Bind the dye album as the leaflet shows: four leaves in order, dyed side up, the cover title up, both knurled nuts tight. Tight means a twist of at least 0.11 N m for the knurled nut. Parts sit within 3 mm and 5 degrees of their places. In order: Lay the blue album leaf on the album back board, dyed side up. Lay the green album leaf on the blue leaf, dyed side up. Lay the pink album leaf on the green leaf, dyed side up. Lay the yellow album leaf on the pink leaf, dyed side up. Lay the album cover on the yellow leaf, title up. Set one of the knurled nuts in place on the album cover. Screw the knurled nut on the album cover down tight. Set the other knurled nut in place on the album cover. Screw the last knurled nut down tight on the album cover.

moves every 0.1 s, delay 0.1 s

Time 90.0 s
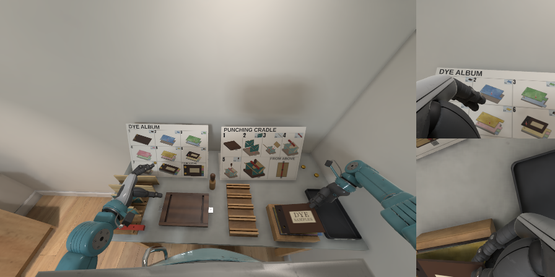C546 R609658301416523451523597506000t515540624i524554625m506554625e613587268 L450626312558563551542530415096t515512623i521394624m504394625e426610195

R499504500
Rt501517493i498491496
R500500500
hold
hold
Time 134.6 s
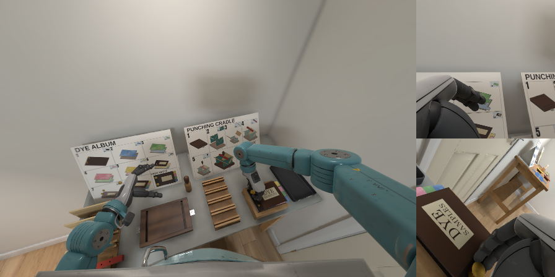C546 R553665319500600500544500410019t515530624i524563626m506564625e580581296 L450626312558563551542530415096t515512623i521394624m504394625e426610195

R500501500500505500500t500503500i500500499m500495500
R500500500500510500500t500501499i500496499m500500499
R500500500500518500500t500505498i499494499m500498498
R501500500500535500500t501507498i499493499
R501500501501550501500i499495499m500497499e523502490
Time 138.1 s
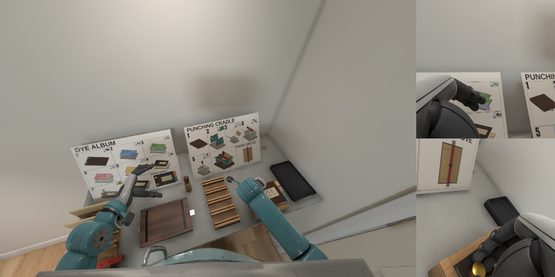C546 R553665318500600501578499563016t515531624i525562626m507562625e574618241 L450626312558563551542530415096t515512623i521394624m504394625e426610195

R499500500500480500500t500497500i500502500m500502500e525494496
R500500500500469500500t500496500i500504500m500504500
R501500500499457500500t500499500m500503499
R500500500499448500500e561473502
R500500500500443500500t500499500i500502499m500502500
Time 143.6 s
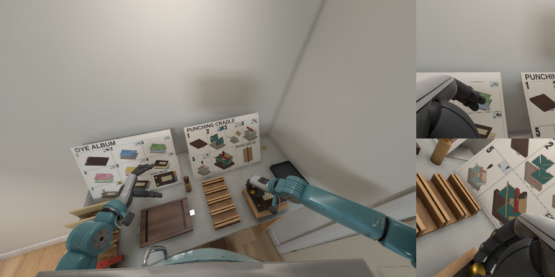C546 R554665318500600500449500586013t514533624i523562625m506561625e617591252 L450626312558563551542530415096t515512623i521394624m504394625e426610195

R499500500501557500500
R499500500501558500500
R499500500500555499500
R499500499500549499500
R499500499500542499500
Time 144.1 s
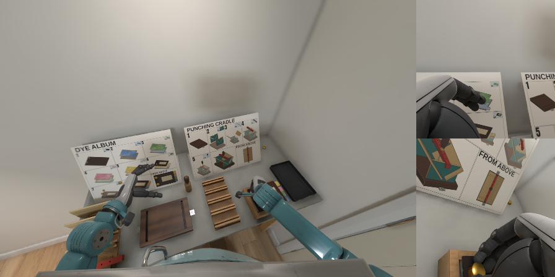C546 R554665319499600501552500586013t514533624i523562625m506561625e586615238 L450626312558563551542530415096t515512623i521394624m504394625e427610195

R499500499499535499500
R498500499499524499500
R499500499499511499500
hold
R499500499500500500500
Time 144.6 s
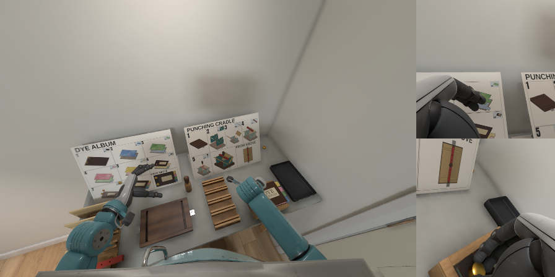C546 R553665318500600500579500562013t514533624i523562625m506561625e573618240 L450626312558563551542530415096t515512623i521394624m504394625e427610195

hold
R500500500t502506499i500497500m500497499
Rt500499500i500499500m500499500
R500500500500497500500i500501500m500501500
R500500500500494500500t500499500i500502500m500502500
R500500500500486500500t500498500i500503500m500502500e519497498
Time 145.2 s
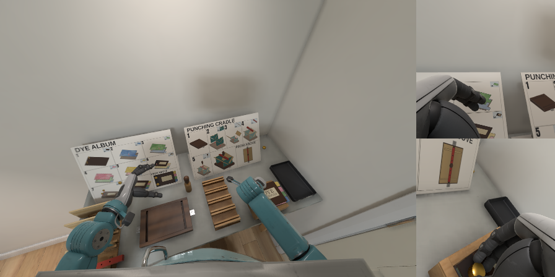C546 R553665318500600500578500563016t513531624i524562625m506562626e574618240 L450626312558563551542530415096t515512623i521394624m504394625e427610195

R500500500500476500500t500497500i500503500m500503500
R500500500500464500500t501495500i500504500m500505500
R500500500500453500500
R501500500500446500500e564468506
R501500500499443501500t501499500
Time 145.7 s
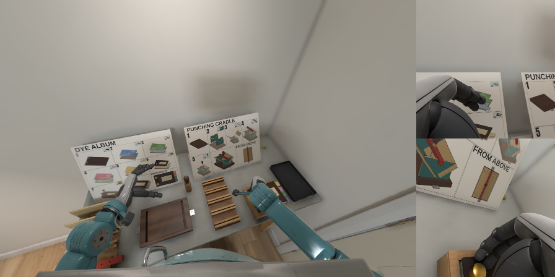C546 R553665318501600500525499597026t514527624i524568625m506568626e598610239 L450626312558563551542530415096t515512623i521394624m504394625e427610195

R501500500499443501500m500500499
R500499500499444501500
R501499500500449501500
R502499501500458501500
R502499502499464501500
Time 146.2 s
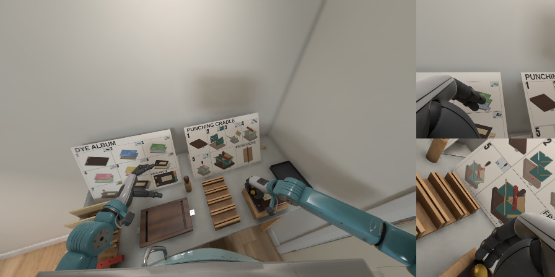C546 R553665318501600500439501579027t515526624i524568625m506568625e617592252 L450626312558563551542530415096t515512623i521394624m504394625e426610195

R502499502499465501500
R502499502500465501500
R500499502500465500500
R498499501500463500500
R499500501499456500500
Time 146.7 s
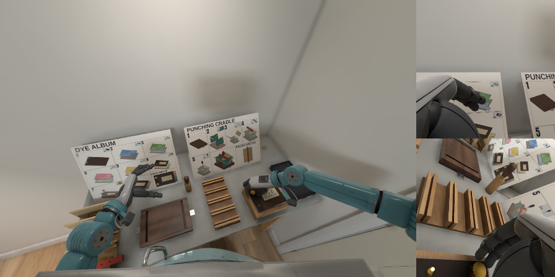C546 R554665318501600501403501526027t515526624i524568625m506568625e617583266 L450626312558563551542530415096t515512623i521394624m504394625e427610195

R499500501499448500500
R499499502500444500500e465503538
R499499501500443500500
R500499501500443499500
R499500500500443499500
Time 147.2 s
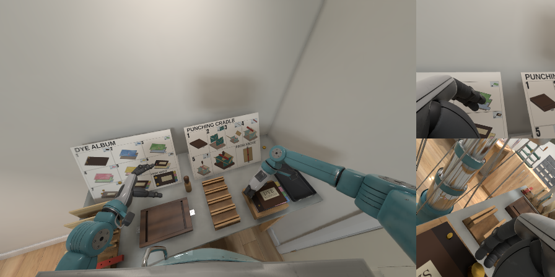C546 R553664319499600501422500438027t515526624i524568625m506568625e602585282 L450626312558563551542530415096t515512623i521394624m504394625e427610195

R499500500500442499500e459494527
R500500501500442498500
R501500501501443498500e471491518
R500500500501445498500
R500500500500464499500
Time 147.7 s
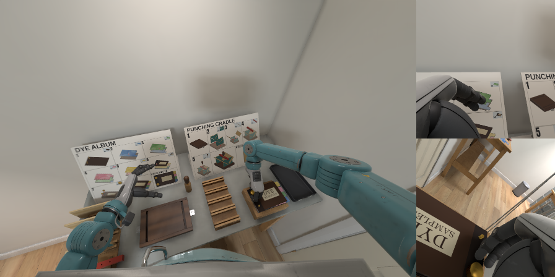C546 R553665319499600500525501403027t515526624i524568625m506568625e581582295 L450626312558563551542530415096t515512623i521394624m504394625e427610195

R500500500500486499500
hold
hold
R500501501500501500500t500502500i500498500m500499500
R500502502t500505500i500495500m500496500
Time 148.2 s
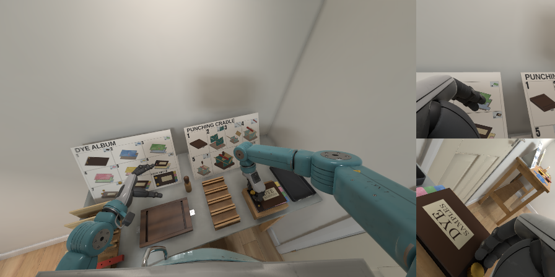C546 R553665319500600500546500411027t515526624i524568625m506568625e580582296 L450626312558563551542530415096t515512623i521394624m504394625e426610195

R500501501500502500500
Rt500504500i500495500m500496500
R501500500500502500500t500504500i500499500m500496500
R500500500500503500500t500504500m500496500
R500500500500505500500t500499500i500499500m500501500
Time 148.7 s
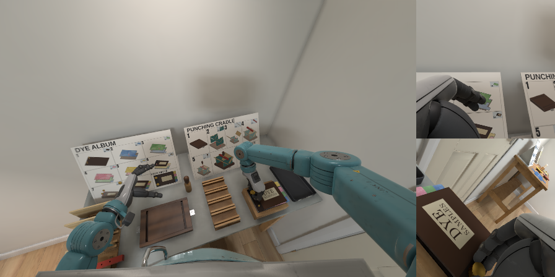C546 R553665319500600500543500410017t515531624i524563626m506563625e580582296 L450626312558563551542530415096t515512623i521394624m504394625e426610195

R500500500500509500500t501507498i499495499m500498499
R500500500500517500500t502515495i499491497m500494497
R500500500500524500500t502517494i498490497m500492497
R500500500500528500500t502512496i499492498m500494498
R500500500500528501500t503513496m500494498
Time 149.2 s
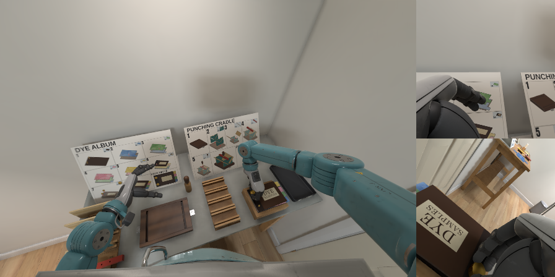C546 R553665319501600500520500402013t514534624i524561625m506562625e581583295 L450626312558563551542530415096t515512623i521394624m504394625e426610195

R499500500500528501500
R499500500500527500500t504514496m499493497e515500495
R499500500500517500500t505516495i498492497m499492497
Rt505518494i497491497m499491497
Rt506519493i497490496
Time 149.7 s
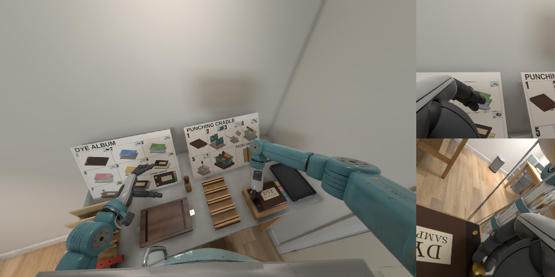C546 R553665319500600500475500403012t513534624i525561625m506561625e588583292 L450626312558563551542530415096t515512623i521394624m504394625e426610195

hold
R500500500500501500500i498489496
R500500500500507500500
R500500500500514500500
R500500500500522500500
